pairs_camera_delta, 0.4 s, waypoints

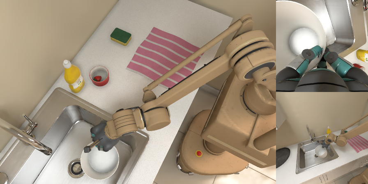R -156 187 930, -52 41 75, -19 -91 36, 0, tips 0 -13 120, 7 4 118, -7 4 119. Camera 1941, 0 -42 -91

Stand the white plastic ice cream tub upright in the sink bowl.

position x=-55 y=+94 z=+102 rotation rx=-10.5 ry=-0.7 rz=-3.0 grip=+17 thumb thumb_x=+0 thumb_y=+25 thumb_z=-22 index index_x=-26 index_y=-15 index_z=-32 middle middle_x=+26 middle_y=-15 middle_z=-33
